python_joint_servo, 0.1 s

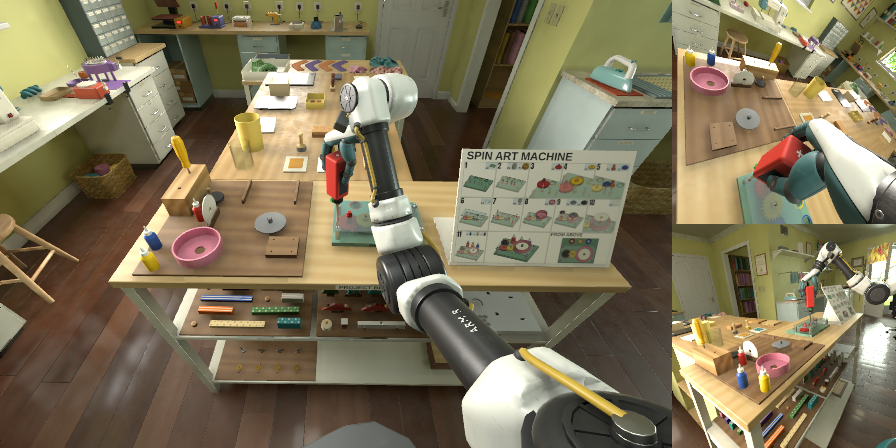R joints 54 13 87 29 -105 -11, 608 -267 234, -3 6 -100, 93 35 -1, 36, tips 18 20 124, 23 71 126, 6 71 125, -11 43 56, -22 42 51. Torso joints 391. Base. Head -23 42. Camera 77 -37 617, 67 -29 -69, -39 -92 0
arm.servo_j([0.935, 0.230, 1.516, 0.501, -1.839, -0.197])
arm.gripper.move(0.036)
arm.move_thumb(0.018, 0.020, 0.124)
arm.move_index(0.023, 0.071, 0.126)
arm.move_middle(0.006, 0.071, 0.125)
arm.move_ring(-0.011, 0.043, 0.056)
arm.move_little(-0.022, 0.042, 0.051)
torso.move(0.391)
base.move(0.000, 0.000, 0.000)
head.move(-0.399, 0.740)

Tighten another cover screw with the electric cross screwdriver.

arm.servo_j([0.937, 0.230, 1.517, 0.503, -1.842, -0.196])
arm.gripper.move(0.021)
arm.move_thumb(0.018, 0.055, 0.112)
arm.move_index(0.021, 0.053, 0.120)
arm.move_middle(0.006, 0.056, 0.120)
